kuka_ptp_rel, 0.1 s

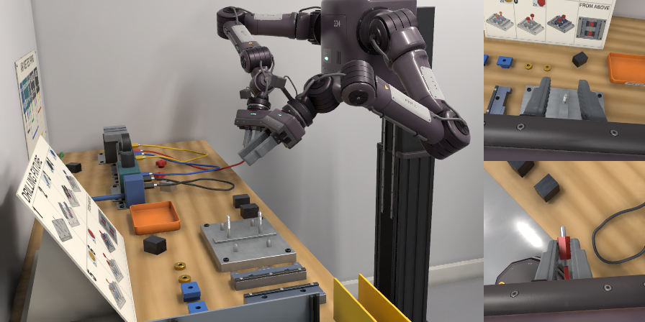R joints 97 26 -113 122 -46 -25 -53, 407 37 964, 33 38 -86, 76 -65 0, 15. L joints -11 38 34 119 -63 -36 -112, 520 420 1058, 82 0 -58, 0 -100 0, 34. Torso joints 788. Base. Camera 825 1514 1358, -25 -93 -26, -96 27 -4

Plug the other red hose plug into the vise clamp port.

R: PTP_REL {A1 0.65, A2 5.58, A3 -1.38, A4 3.16, A5 1.08, A6 0.02, A7 -3.32}
R: GRIP(0.0)
